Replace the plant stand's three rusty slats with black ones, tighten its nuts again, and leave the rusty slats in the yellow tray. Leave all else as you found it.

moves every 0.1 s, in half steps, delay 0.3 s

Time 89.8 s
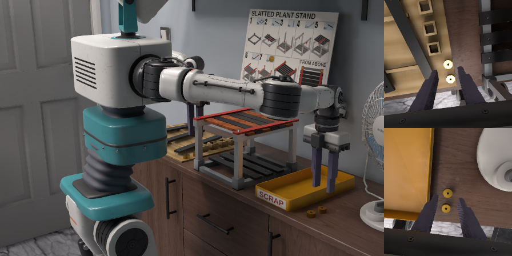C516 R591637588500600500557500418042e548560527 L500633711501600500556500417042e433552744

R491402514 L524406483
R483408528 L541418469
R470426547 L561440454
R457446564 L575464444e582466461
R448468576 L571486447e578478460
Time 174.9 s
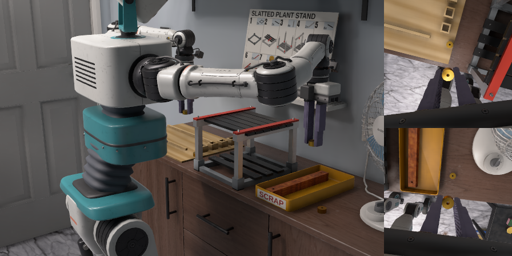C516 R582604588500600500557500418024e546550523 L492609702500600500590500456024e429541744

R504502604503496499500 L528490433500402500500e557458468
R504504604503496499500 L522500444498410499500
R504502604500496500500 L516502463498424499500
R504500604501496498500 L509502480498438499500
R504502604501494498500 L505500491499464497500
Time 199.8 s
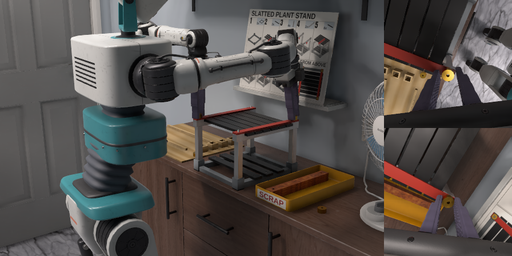C516 R584608667514599509552485584029e553547589 L503609679500600500459500409034e454542736

R500500500486406491500 L500500500500398500500
R500500500488404492500 L500500500500398500500e496484499
R500500500488404492500 L500500500500398500500
R500500500488406490500 L500498500500398500500
R500500500488406490500 L500500500500396500500
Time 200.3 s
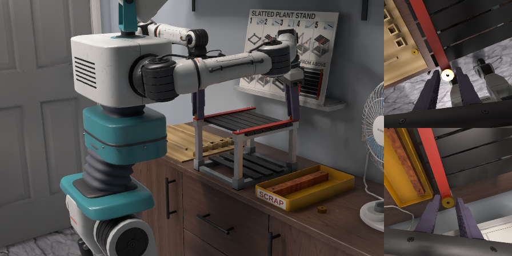C516 R584608667514599509474495596035e553547589 L503609679500600500544500410034e453540735

R502500501486406491500 L500500500500396500500e499484496
R500500500486406491500 L500500500500398500500
R500500500488406492500 L500500500500398500500
R500500500488406492500 L500500500500398500500e497484497
R500500500488406492500 L500500500500398500500
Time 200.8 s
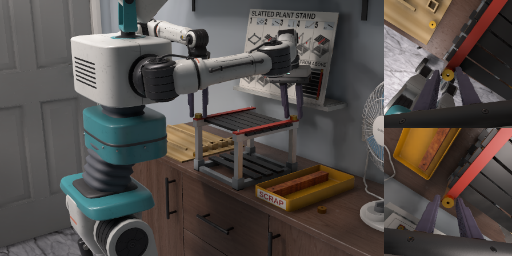C516 R584608667514599509408509538035e553547589 L503609679500600500599500487034e453536734

R500500500487404489500 L500500500501398498500
R500500500487404489500 L500500500501398498500
R500500500488406492500 L500500500500398500500e498480493
R500500500488406492500 L500500500500398500500
R500500500486406491500 L501498498500398500500
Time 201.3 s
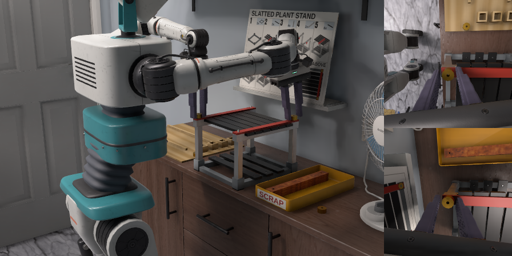C516 R584608667514599509415517450035e553547589 L503609679500600500566500575034e452532733

R500500500488412492489 L500500500500404500489
R500500500491442495500 L500500500500438500500
R500500500497474497500 L500500500500474500500
hold
hold
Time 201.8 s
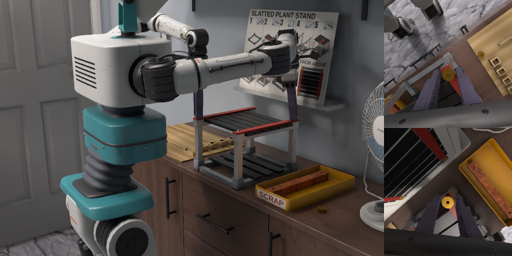C516 R584608667514599509479512403035e553547589 L503609678500600500485500599034e452528732

hold
hold
R500500500505540504500 L500500500500542500500e499502502
R500500500510580507500 L500500500500586500500
R500500500514594509500 L500500500500602500500
R500500500514594509500 L500500500500602500500
